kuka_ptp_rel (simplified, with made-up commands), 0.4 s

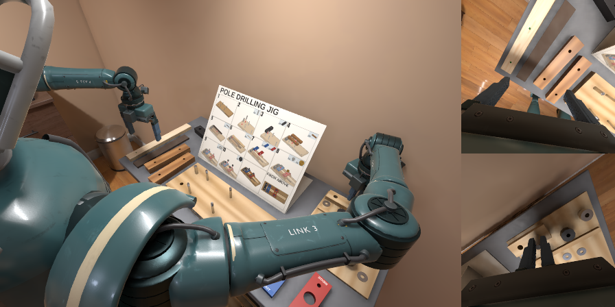R joints 78 60 -87 53 -90 81 -146, 509 -546 55, -1 0 -100, -66 -75 0, 11. L joints 100 42 -103 99 -83 83 -124, 472 190 143, -1 1 -100, 0 -100 -1, 110. Torso joints 412. Base. Camera -16 -359 618, 69 29 -66, 37 -93 -2

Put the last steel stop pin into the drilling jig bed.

R: PTP_REL {A1 4.42, A2 1.82, A3 0.82, A4 3.04, A5 -1.29, A6 5.00, A7 1.29}
R: GRIP(0.0)
